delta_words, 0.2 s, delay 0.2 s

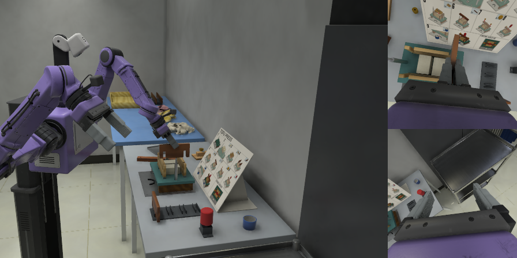R -189 281 877, 73 67 -13, -21 4 -98, 94. L -71 527 1567, 57 81 14, 24 0 -97, 11. Base. Camera 1526, 1 27 96, 100 -3 0

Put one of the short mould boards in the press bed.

R right 0 L left 1 down 23 away 3 ccw 1 close 11 B500500500
